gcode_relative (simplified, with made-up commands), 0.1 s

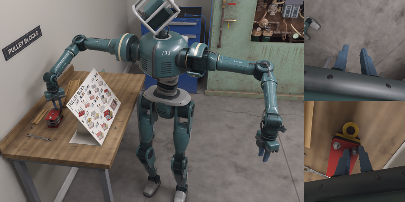R 340 -573 87, 0 0 -100, -78 63 0, 19. L 309 622 101, 0 0 -100, 80 60 0, 26. Base. Camera 1339 565 1042, -75 -37 -56, -42 91 -4

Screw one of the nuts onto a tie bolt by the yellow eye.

T1 G91 G1 X0.0 Y0.0 Z0.0 A0.0 B0.0 C11.5 S19.3
